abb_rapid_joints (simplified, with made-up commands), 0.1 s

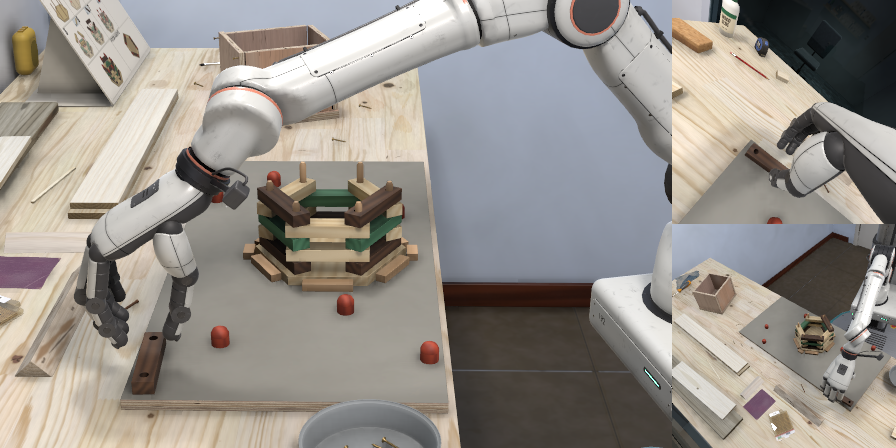R joints -4 35 74 -21 40 6, 829 57 71, -1 0 -100, 99 -10 -1, 40, tips 21 36 177, 30 97 178, 6 97 178, -18 98 173, -39 101 155. Torso joints 326. Base. Camera 829 1246 736, -18 -89 -42, -98 20 -1
MoveAbsJ [-4.3,35.2,74.1,-20.7,40.5,6.2], v10, fine, tool0;
g_MoveTo 40.0;
Set_thumb [21.2,35.8,177.0];
Set_index [30.0,96.8,178.1];
Set_middle [5.8,97.3,177.6];
Set_ring [-17.9,97.9,172.6];
Set_little [-39.5,101.1,155.4];
Set_torso [325.7];
Set_base [0.0,0.0,0.0];

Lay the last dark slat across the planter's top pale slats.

MoveAbsJ [-4.3,35.5,74.9,-20.6,38.7,7.1], v60, fine, tool0;
Set_thumb [21.4,35.8,177.0];
Set_index [30.0,97.1,178.0];
Set_middle [5.8,96.6,178.3];
Set_little [-39.5,101.3,155.4];
Set_base [0.0,-0.1,0.0];
